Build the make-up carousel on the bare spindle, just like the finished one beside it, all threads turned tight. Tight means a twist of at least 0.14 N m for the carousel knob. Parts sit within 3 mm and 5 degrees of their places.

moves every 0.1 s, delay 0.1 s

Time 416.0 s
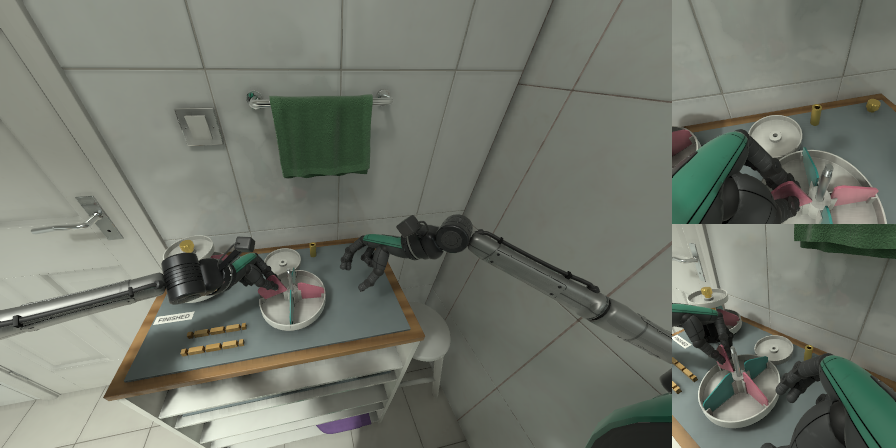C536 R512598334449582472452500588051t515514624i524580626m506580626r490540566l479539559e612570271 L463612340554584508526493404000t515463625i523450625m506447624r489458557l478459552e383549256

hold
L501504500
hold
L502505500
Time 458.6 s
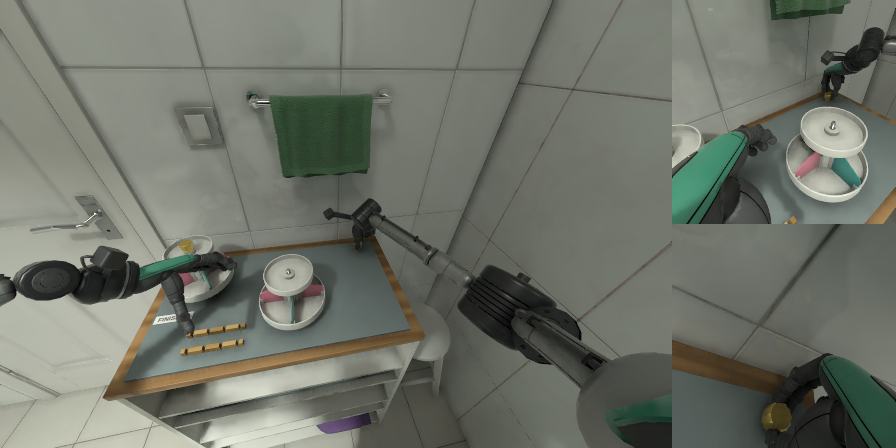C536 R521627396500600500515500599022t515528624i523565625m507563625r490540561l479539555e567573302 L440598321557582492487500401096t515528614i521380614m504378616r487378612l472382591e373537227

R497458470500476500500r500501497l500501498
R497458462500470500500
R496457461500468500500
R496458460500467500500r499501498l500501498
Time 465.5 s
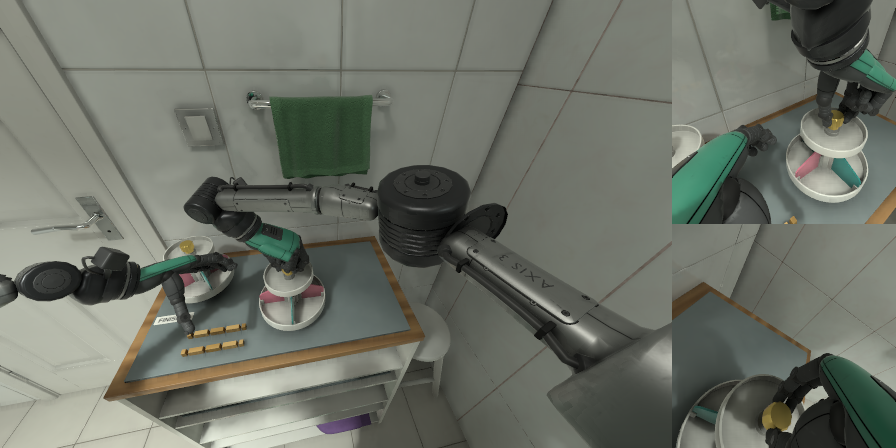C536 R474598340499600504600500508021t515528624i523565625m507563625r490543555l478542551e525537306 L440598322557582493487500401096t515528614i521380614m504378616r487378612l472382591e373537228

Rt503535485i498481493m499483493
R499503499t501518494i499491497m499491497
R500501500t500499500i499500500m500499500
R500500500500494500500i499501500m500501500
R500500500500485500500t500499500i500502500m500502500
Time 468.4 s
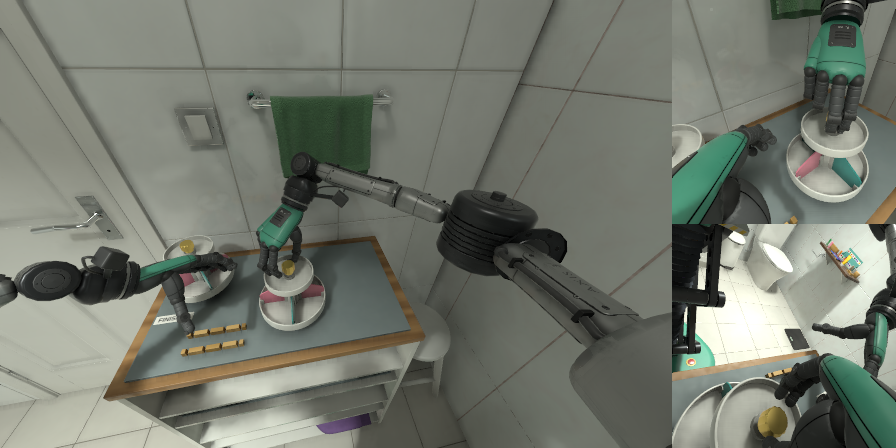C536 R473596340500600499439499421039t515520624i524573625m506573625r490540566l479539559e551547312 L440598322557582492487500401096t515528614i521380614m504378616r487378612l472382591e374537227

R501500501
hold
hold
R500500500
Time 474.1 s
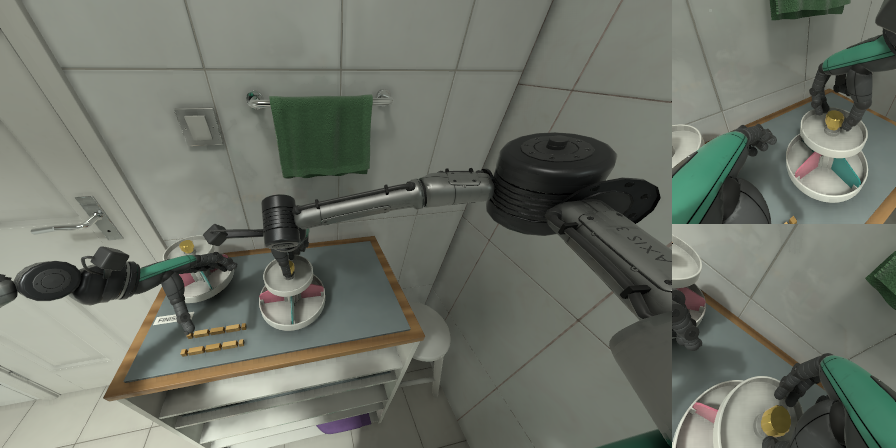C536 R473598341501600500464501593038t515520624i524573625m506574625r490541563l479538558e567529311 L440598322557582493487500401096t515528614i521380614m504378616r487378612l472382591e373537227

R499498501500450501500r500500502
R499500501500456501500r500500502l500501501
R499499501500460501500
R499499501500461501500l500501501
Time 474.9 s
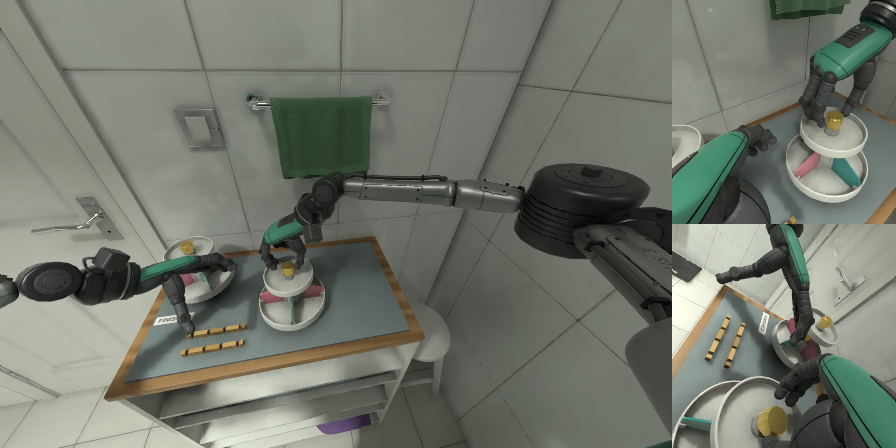C536 R473597341500600500400500492038t515521624i524573625m506574625r490541566l478539559e570543311 L440598322557582492487500401096t515528614i521380614m504378616r487378612l472382591e373537228

R499498499500441500500
R499500497500443500500
R499499497500463500500
R500499499500485499500
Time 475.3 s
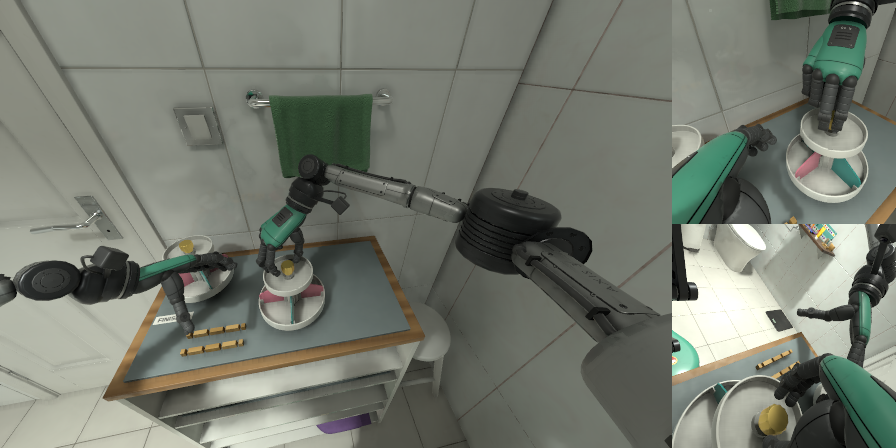C536 R473597340499600499435499424038t515521624i524573625m506574625r490541566l478539559e551546312 L440598321557582492487500401096t515528614i521380614m504378616r487378612l472382591e373537227

hold
hold
R501500500
hold
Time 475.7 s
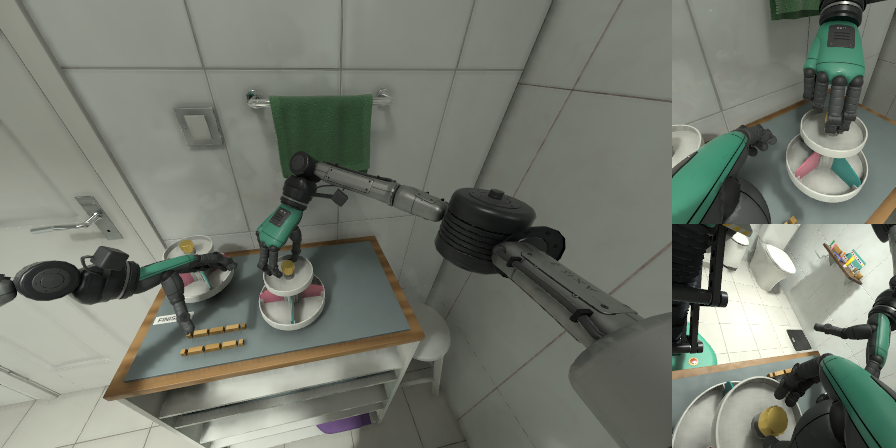C536 R473596340500600499439499421038t515520624i524573625m506574625r490541566l478539559e550546312 L440598322557582492487500401096t515528614i521380614m504378616r487378612l472382591e373537227

Rt500504500i500495500m500496500
R500501500
R501502500t500504500i500495500m500496500
Rt500499500i500495500m500496500
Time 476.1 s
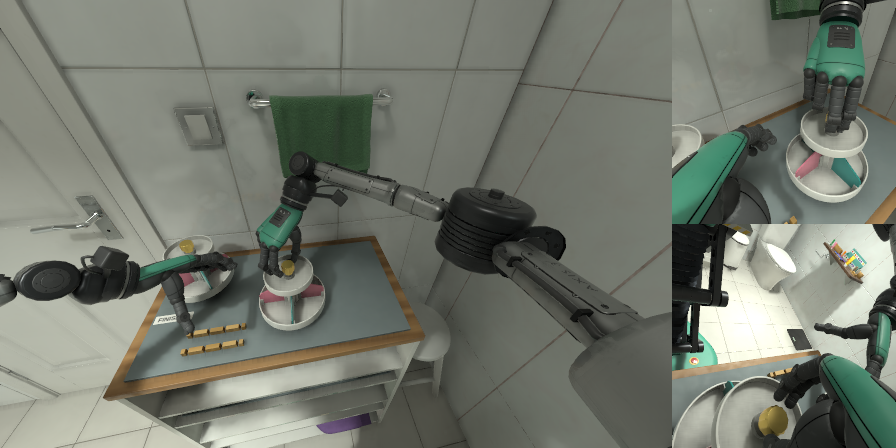C536 R473597340500600500439500421032t515523624i524569625m506570625r490541566l478539559e550546312 L440598322557582492487500401096t515528614i521380614m504378616r487378612l472382591e373537227

R500501500t500498500i500495500m500496500
R500501500i500495500m500496500
R500502500i500495500m500496500
Ri500499500m500496500
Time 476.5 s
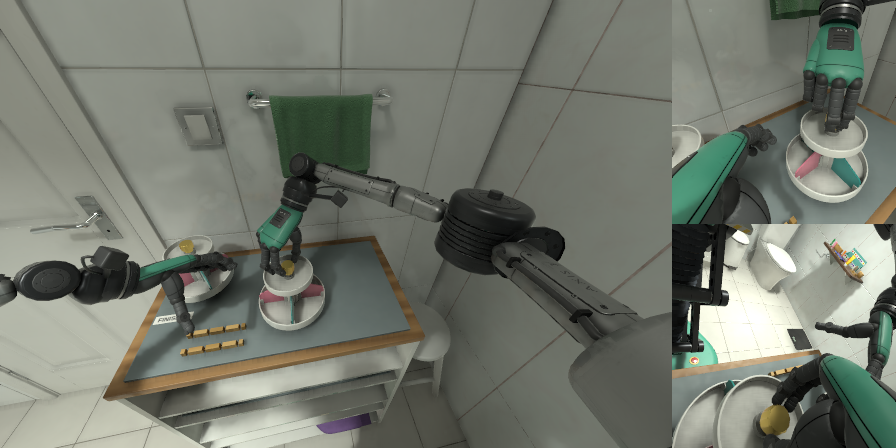C536 R473597340500600500439500421028t515521624i524564626m506565625r490541566l478539559e550547312 L440598322557582492487500401096t515528614i521380614m504378616r487378612l472382591e373537227

Rm500496500
R501501500m500496500
Rt500504500i499496499m500499500
Rt501516497i499490497m499494497r500500498l501500499
Rt503529491i498484495m499488494r500500497l501500497
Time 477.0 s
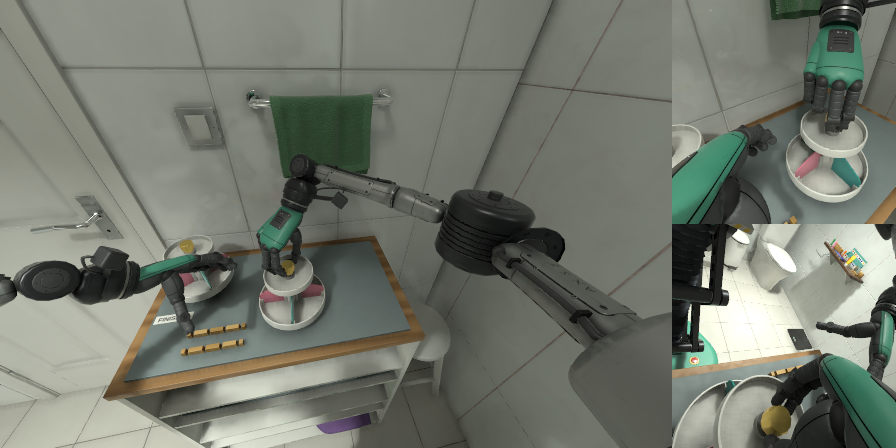C536 R473598340500600500439500421024t515524624i524563626m506562625r490541565l479539559e550547312 L440598322557582492487500401096t515528614i521380614m504378616r487378612l472382591e373537227

R500501501500513500500t504538485i497480492m499483491
R500501502501536500500t504536485i496480492r500500497l501500497e540501500
R501502502501553501500t505537485i495478491m499483492r500500497
R501503502500557501500l500500498e552492495
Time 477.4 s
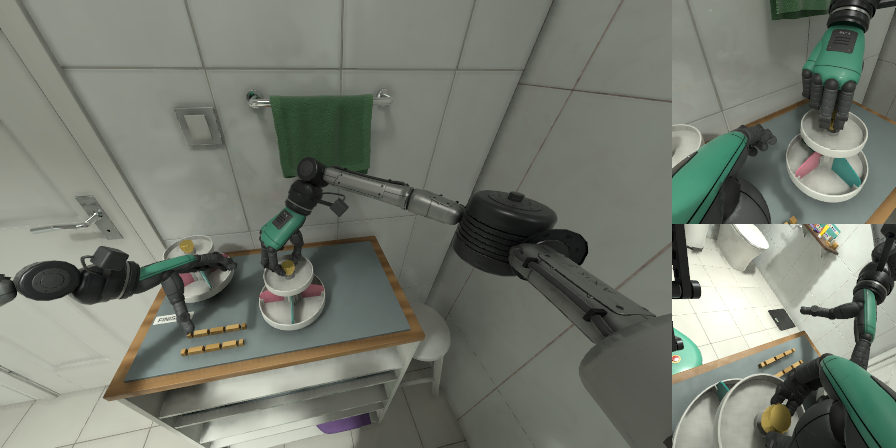C536 R473598341501600501412501453020t515526624i523563626m505560624r490540562l479539556e563547312 L440598322557582492487500401096t515528614i521380614m504378616r487378612l472382591e373537228

R500503503499555501500i497477491r500500497l500500498
R500503503500550501500
R500503502500545501500t503537485r500501497l500501498
R500503502500543501500
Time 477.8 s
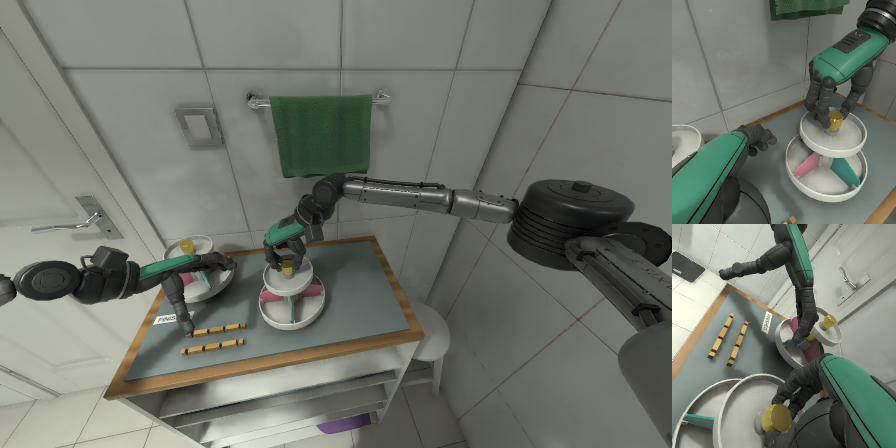C536 R473598341500600500402501522019t515526624i523562626m503558624r490540559l479540553e575540310 L440598322557582493487500401096t515528614i521380614m504378616r487378612l472382591e373537228

R501503501500544501500e500493500
R501503501500545500500t504537484m502487493r499501498l500501499
R500504501500549500500
R501504501500556500500
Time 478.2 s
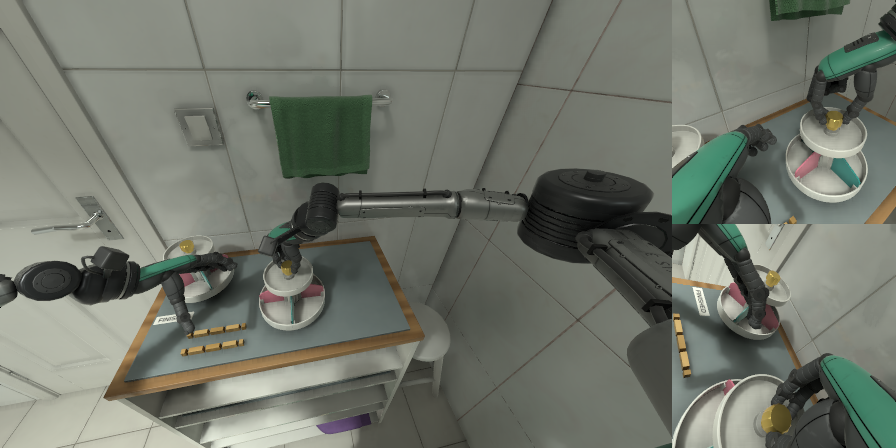C536 R473599342500600499435501576019t513526624i524562626m505558624r490542556l478541552e573538311 L440598322557582493487500401096t515528614i521380614m504378616r487378612l472382591e373537228

R501503501500561500500e459503508
R501504501500563500500
R501504500500563500500e445507503
R501504500499563500500e443510499
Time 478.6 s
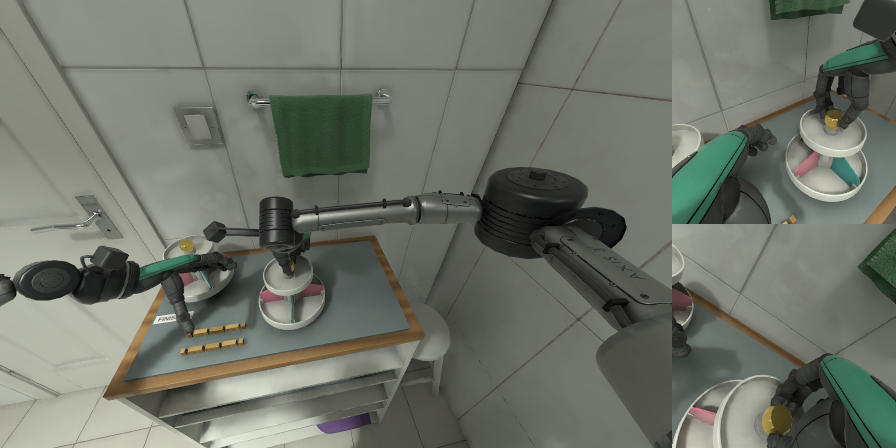C536 R474598342499600500515500599019t511526624i524561625m505559624r490542556l478541552e556540313 L440597322557582493487500401096t515528614i521380614m504378616r487378612l472382591e373537228

R501504499499563499500e442502495
R501504498499563499500t509537485m500485493r500501499l500501499e442489492
R500504498499563499500e447490488
R500504498499563499500e451496485
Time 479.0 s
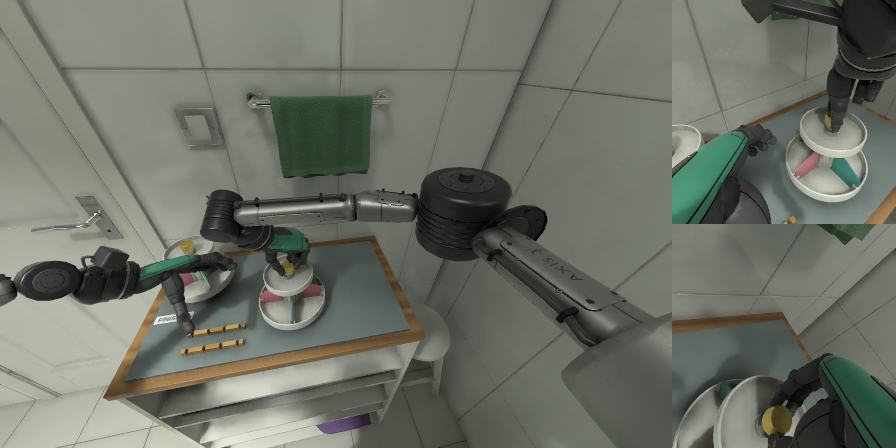C536 R475598341499600500586501551020t511526624i524561625m506559624r490542556l478542551e534538310 L440598322557582493487500401096t515528614i521380614m504378616r487378612l472382591e373537228

R499504498499550500500e462497487
R499504499500527500500t509538484
hold
hold
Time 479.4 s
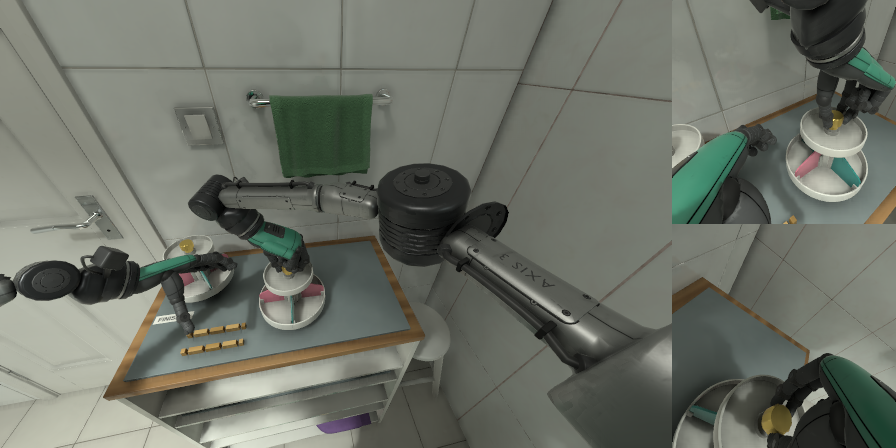C536 R475598341500600501600500507020t512526624i524561625m506559624r490543555l478542551e525537307 L440597322557582493487500401096t515528614i521380614m504378616r487378612l472382591e373537228

hold
R500501500t505520494i498488496m500493497
R500500500499498500500t499500500i500499500m500499500
R500500501499490500500t500499500i500501500m500501500
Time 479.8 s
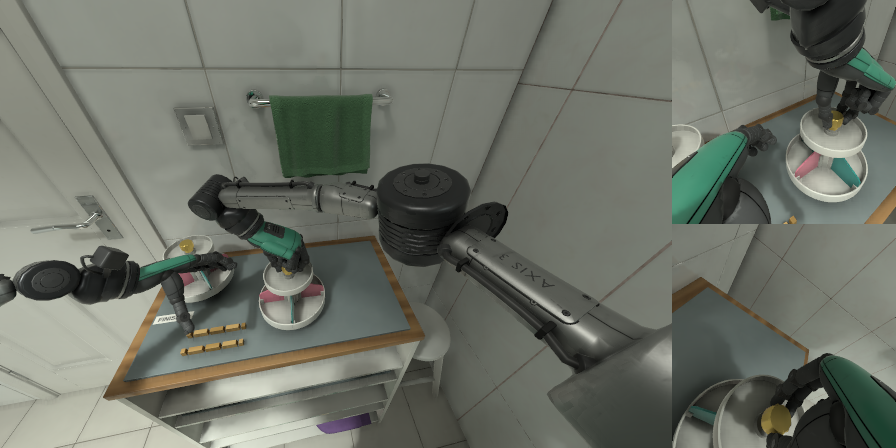C536 R475598341500600500600500508021t513524624i525562626m506559624r490543555l478542551e525537307 L440598321557582492487500401096t515528614i521380614m504378616r487378612l472382591e373537227

R500500501500479500500t500499500i499502500m500502500
R500499502501463500500t500499500i499502500m500502500e524497509
R499499502501449500500t500498500i500502500m500503500
R499499502500442500500t501494500i500509500m500511500r500499504l501498503
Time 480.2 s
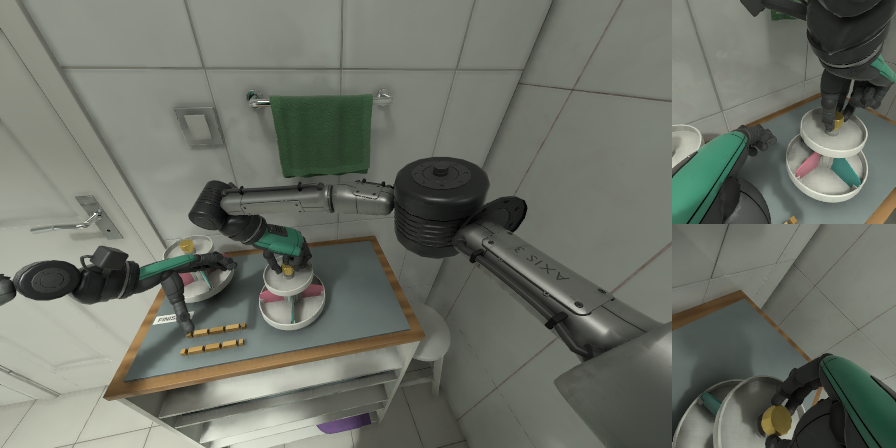C536 R475598341500600500585500553027t513522624i524564626m506563625r490543555l478542551e535535310 L440598322557582493487500401096t515528614i521380614m504378616r487378612l472382591e373537227

R500498501500440499500i500509499m501513500l500499503
R499498501501441499500t502498500r500498507l501498506
R499498501501441500500t501502500m500503500r500499504l500499503
R499499501500441500500t501503500i500501500e553493499
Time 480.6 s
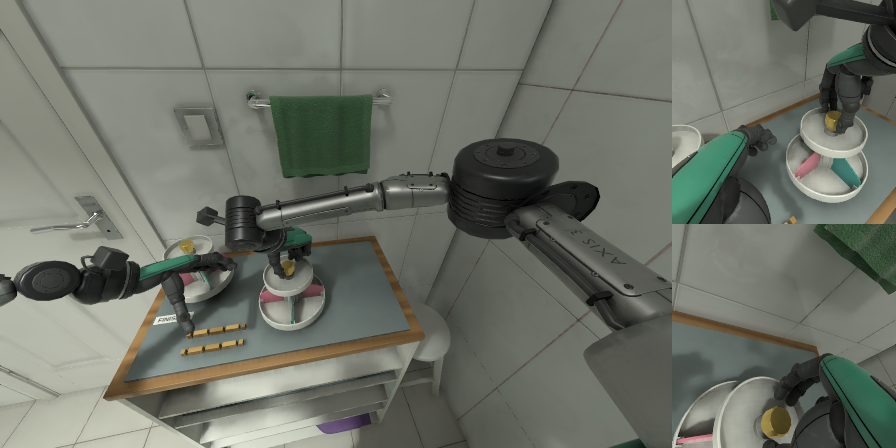C536 R474598342500600500516500599041t514518624i524573625m506575625r490540562l478540556e553530312 L440598322557582492487500401096t515528614i521380614m504378616r487378612l472382591e373537227

R499498500500441500500m500498500r500500502l500500502
R498498500500441500500
R499501500500443500500r500500502e536502494
R499499501500449501500r500500502l501500501
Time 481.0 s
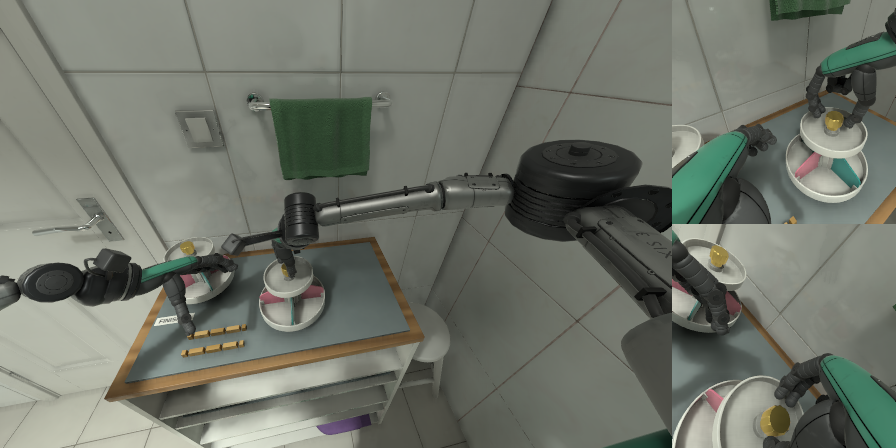C536 R473598341501600500438501578038t515520624i524573625m506573625r490540564l478540558e571530311 L440598322557582493487500401096t515528614i521380614m504378616r487378612l472382591e373537228

R499499501500456501500r500500502l501500501
R499497501500459501500
R499499500500459500500l500499501
R499499500500459500500
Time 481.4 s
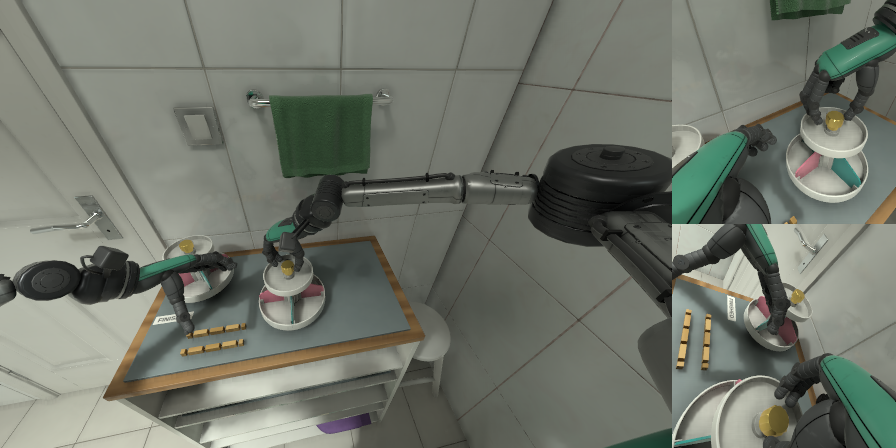C536 R473597341501600500404500528038t515520624i524573625m506573625r490540566l479539559e575533310 L440598322557582493487500401096t515528614i521380614m504378616r487378612l472382591e373537227

R499500499500457500500e487537503
R500500499500451500500
R501501498500444499500
R499499498500441500500
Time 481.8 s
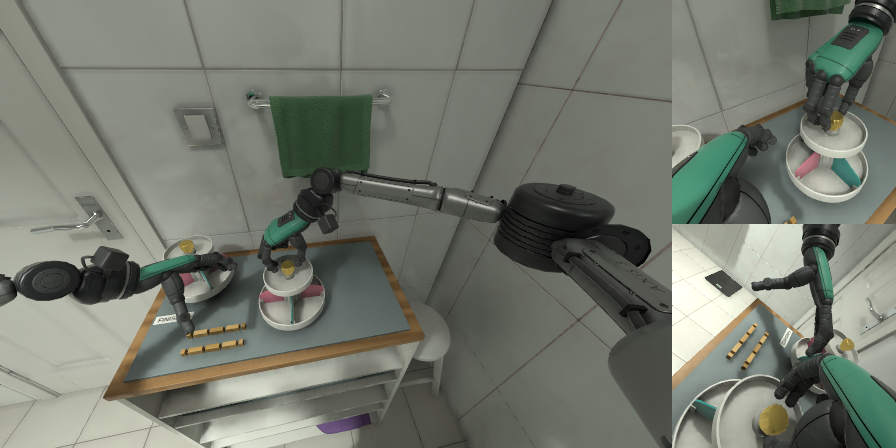C536 R473597341500600500408500461038t515520624i524573625m506573625r490540566l478539560e565545311 L440598322557582492487500401096t515528614i521380614m504378616r487378612l472382591e373537227

R499500497500445500500
R499499498500465500500
hold
hold
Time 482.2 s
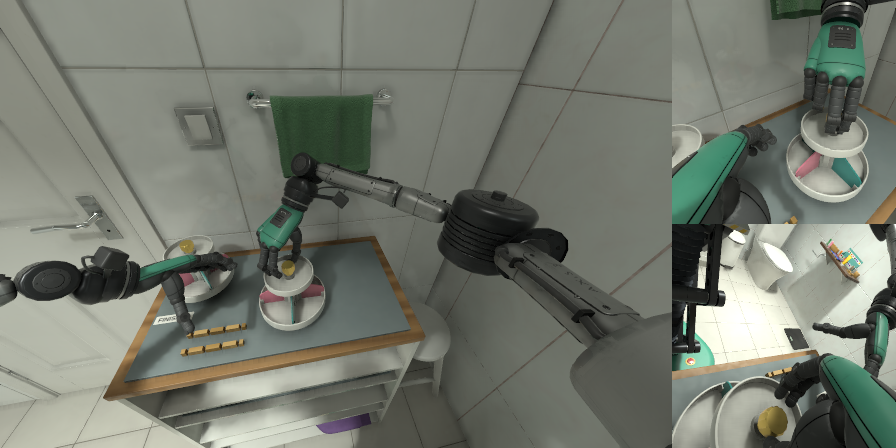C536 R473597340499600499439499421038t515520624i524573625m506573625r490540566l478539560e551547312 L440598322557582492487500401096t515528614i521380614m504378616r487378612l472382591e374537227

R502500500
Rt500502500i500497500m500498500
R501501500t500504500i500496500m500496500
R501501500i500496500
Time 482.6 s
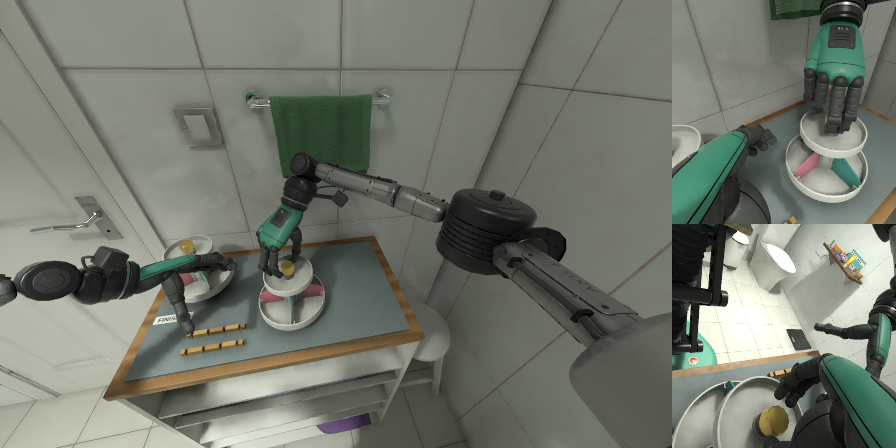C536 R473597340500600500439500421034t515522624i524571625m506571625r490540566l478539560e550546312 L440598322557582492487500401096t515528614i521380614m504378616r487378612l472382591e373537227

R502502500t500504500i500496500m500496500
Rt500503500i500496500m500496500
R500502500t500498500i500496500m500496500
Ri500496500m500496500
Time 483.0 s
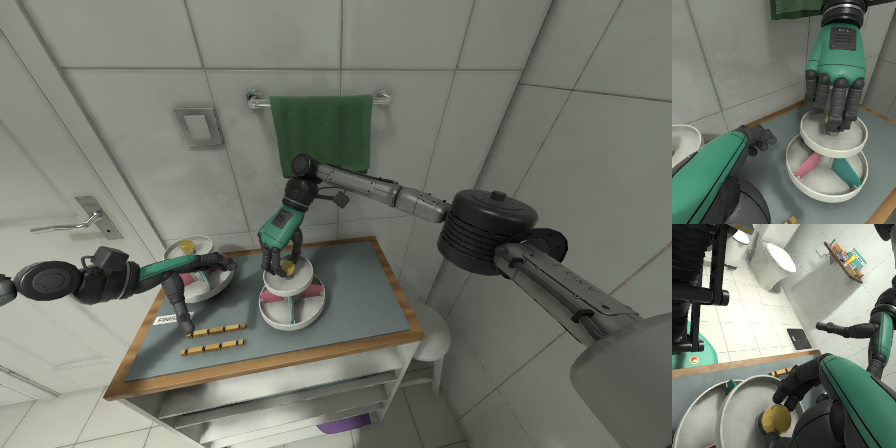C536 R474597340500600500439500421027t514524624i524566625m506566625r490540566l478539560e551547312 L440598322557582492487500401096t515528614i521380614m504378616r487378612l472382591e373537227

Ri500496500m500496500
R500501500i500498500m500496500
Ri500501500m500496500
Rt501510499i499496499m500497499r500500499
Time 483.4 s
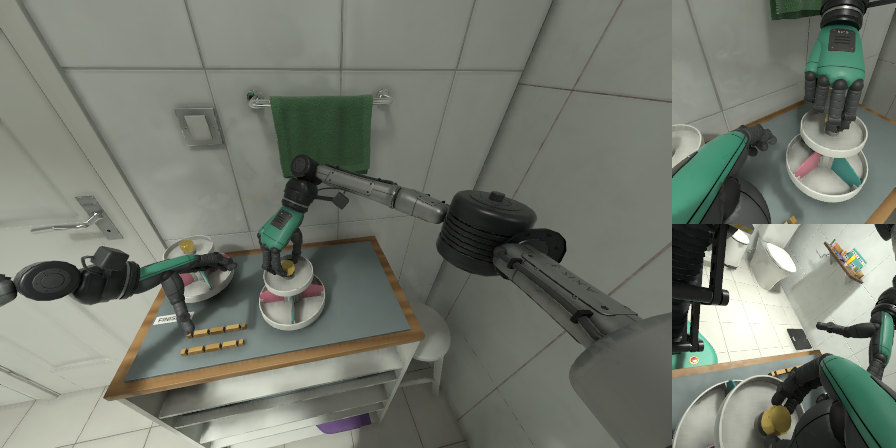C536 R473598340500600500439500421027t514522624i524564625m506563625r490540566l478539560e551547312 L440598322557582493487500401096t515528614i521380614m504378616r487378612l472382591e373537228

Rt503524494i498489497m499491496r500500497l501501498
Rt504536487i497482494m499484492
Rt503527491i498486495m499488494r500500497l501501497
Ri498485495m500486494r500500497
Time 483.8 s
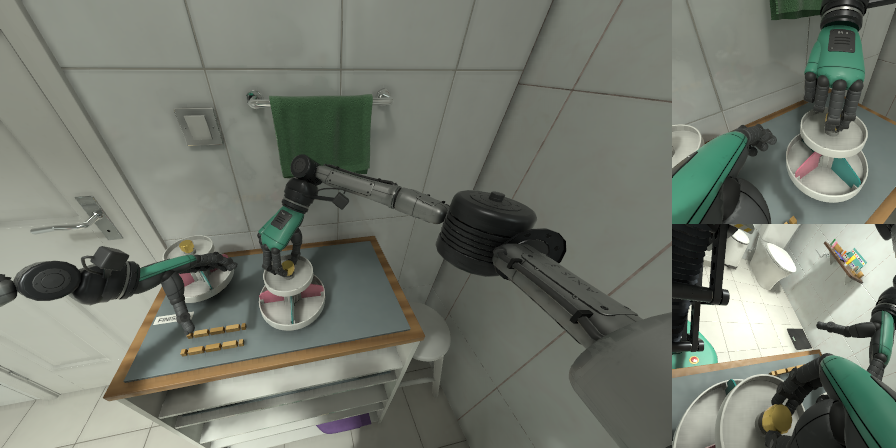C536 R473598340500600500439500421021t515527624i524563625m506562625r490540563l479540557e550547312 L440598322557582492487500401096t515528614i521380614m504378616r487378612l472382591e373537227

R500501500500515500500l500500498
R500502501500539500500r500500497l500500498e543500499
R501503502500554500500t503528490i497485495l500500498
R502503502500557501500t503532488i496483494m499485493r500501497l500501498
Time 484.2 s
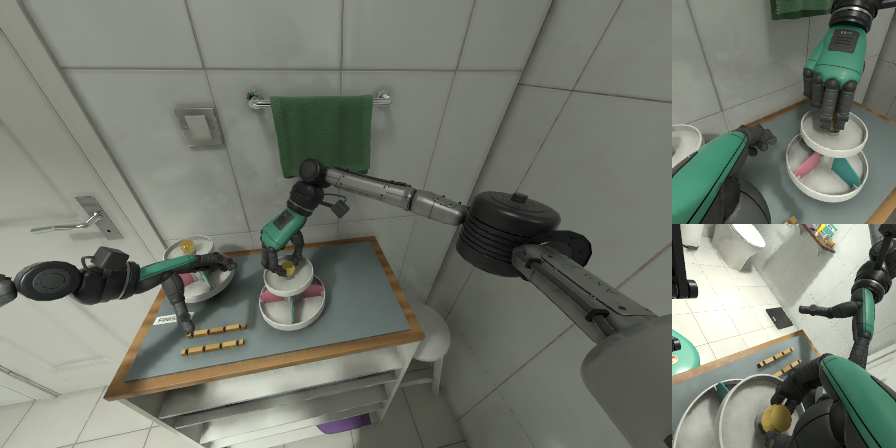C536 R473598341501600500411501455021t515526624i525563625m507562625r490540560l479540554e563547312 L440598322557582493487500401096t515528614i521380614m504378616r487378612l472382591e373537228

R501504501500554501500t504537484i496480492m498482491r500501497l500501498e541487494
R501504501500549501500l500501498
R501504501499545501500r500501498l500501498
R501503501499544501500e508489498
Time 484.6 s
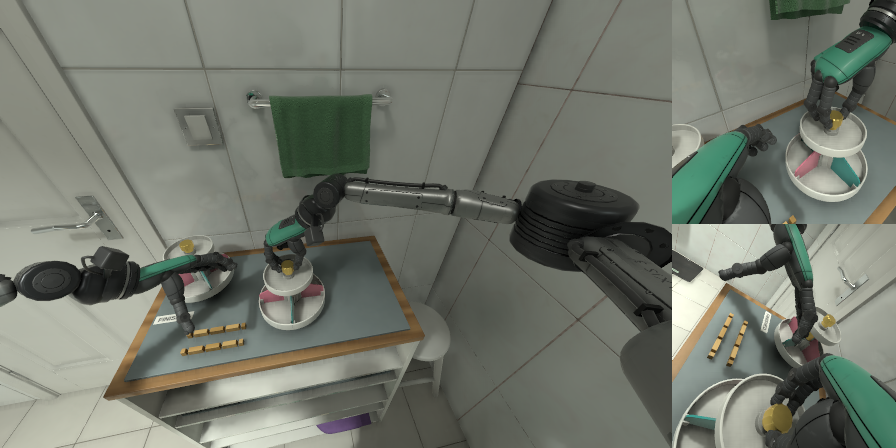C536 R473598341500600500403500523020t515527624i525562625m504561624r490541557l478541552e576540310 L440598322557582493487500401096t515528614i521380614m504378616r487378612l472382591e373537228

R501503501500544500500
R501504501500545500500r499501499
R501504501500550500500
R500504500499557500500
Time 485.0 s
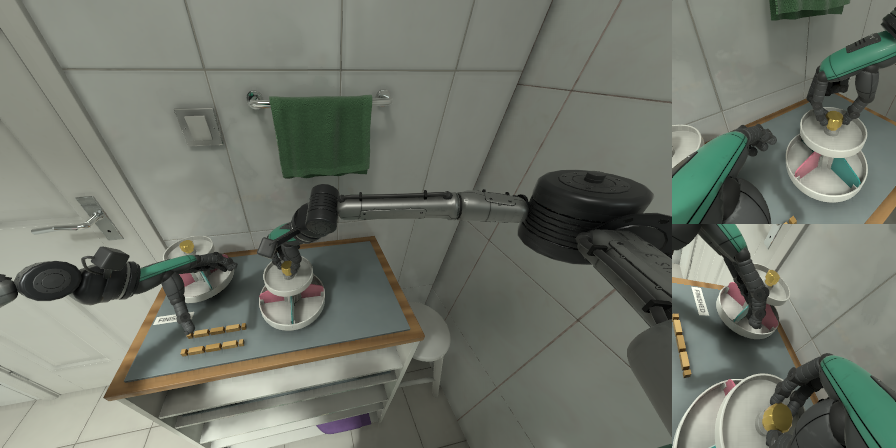C536 R474599341500600500436500577019t514528624i526562625m504561624r490542556l478542551e573539311 L440598322557582493487500401096t515528614i521380614m504378616r487378612l472382591e373537228

R500504500500561500500e457504508
R500504500500563500500e449504506
R501504500500563499500e444508503
R501504500499564499500e443512498
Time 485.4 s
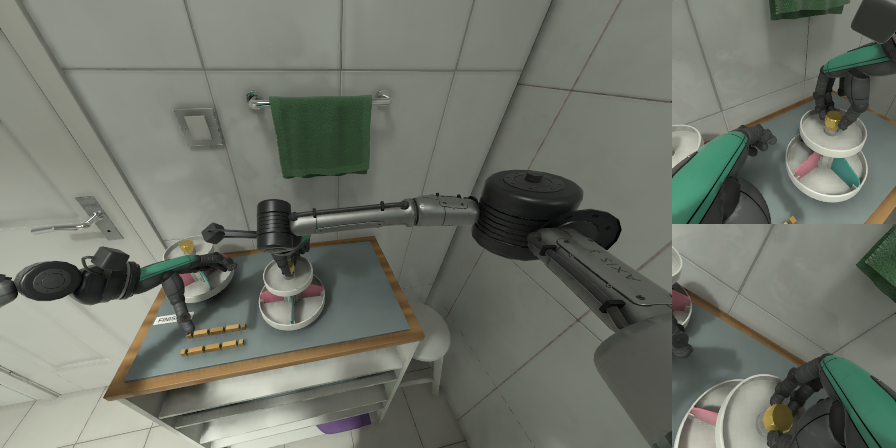C536 R474599341499600500517500598019t513527624i526562625m503561624r489542556l478542551e555541313 L440598322557582493487500401096t515528614i521380614m504378616r487378612l472382591e373537228

R501504499499563499500i495479492r500501500e443502495
R501505499499563499500e444487491
R501504499500563499500e448491488
R500504498499563500500e452494485
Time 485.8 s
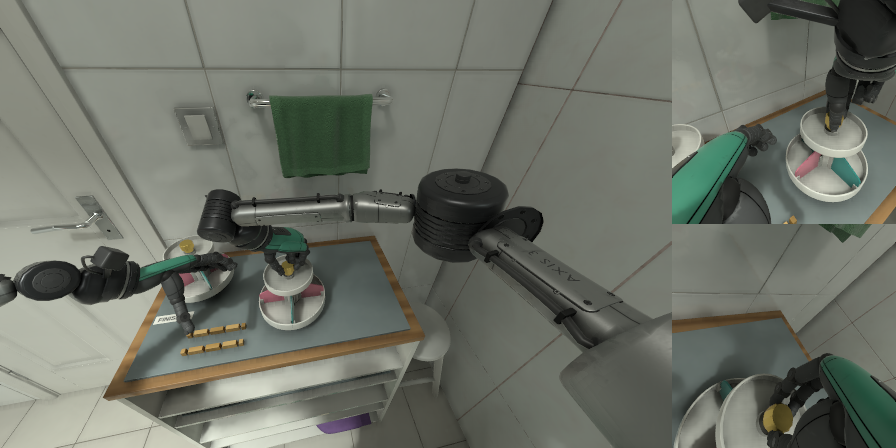C536 R474598341499600500587500549019t513527624i526562625m503561624r490543556l478542551e533539310 L440598322557582493487500401096t515528614i521380614m504378616r487378612l472382591e373537228

R500504498499548500500e465496487
R500504499500524500500t507535485i494479491m502483492e481497493
hold
hold
